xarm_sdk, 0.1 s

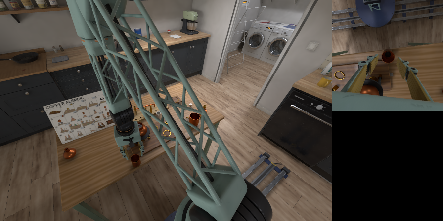R 527 90 126, 1 0 -100, 26 97 0, 74. Base. Camera 50 166 897, 61 -40 -68, -54 -84 0
arm.set_servo_cartesian([526.8, 89.7, 126.0, -179.9, 0.4, 164.9])
arm.set_gripper_position(357)
base.move(0.0, 0.0, 0.0)

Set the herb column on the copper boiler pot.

arm.set_servo_cartesian([523.9, 92.7, 123.0, -180.2, -0.1, 164.9])
base.move(0.1, 0.2, 0.0)
